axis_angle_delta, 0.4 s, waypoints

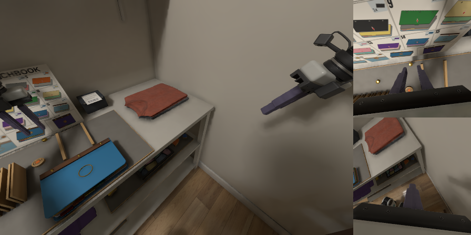R 457 -343 186, 31 33 -89, 10 -94 -31, 0. L 529 555 82, 0 0 -100, 65 -76 0, 35. Base. Camera 154 -6 437, 75 -5 -66, -7 -100 0

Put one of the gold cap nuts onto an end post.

right gripper: 0.0
left position: 0.0 0.7 -6.1; rotation: -1.00 0.05 -0.04 0.5
base: 0.0 0.0 0.0
